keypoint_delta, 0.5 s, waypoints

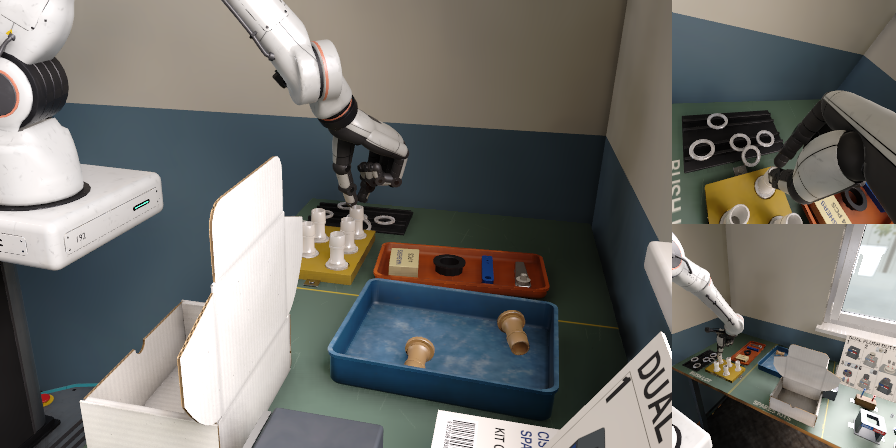R 42 380 1122, -9 97 21, 83 -5 56, 0, tips 21 53 176, 23 78 178, 9 62 106, -14 57 94, -30 56 85. Base. Camera 478, 0 36 93, 100 0 0

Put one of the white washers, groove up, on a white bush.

R527482542479502470507499513t500478500i498522500m500500500l500500500 B500500500
